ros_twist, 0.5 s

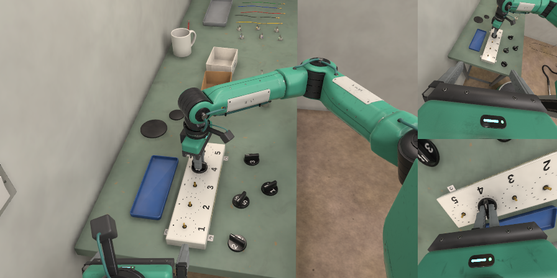R 575 -387 50, 0 0 -100, 17 99 0, 8. L 564 46 308, 11 -78 -62, -99 -15 2, 110. Camera 400 324 842, 14 -71 -69, -98 -17 -3

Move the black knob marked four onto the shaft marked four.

right_twist: {linear: {x: 0.000, y: -0.001, z: 0.012}, angular: {x: 0.00, y: 0.00, z: 0.00}}
right_gripper: {position: 0.000}
left_twist: {linear: {x: 0.000, y: -0.001, z: 0.000}, angular: {x: 0.00, y: 0.00, z: 0.00}}
left_gripper: {position: 0.110}
